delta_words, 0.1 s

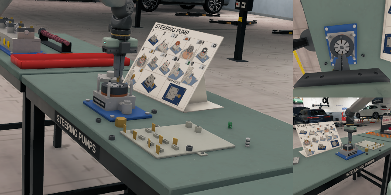R -71 337 1590, 0 100 0, 87 0 49, 1. Base. Camera 460, 2 25 97, 100 -7 0

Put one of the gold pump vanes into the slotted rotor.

R down 8 tipaway 0 close 1
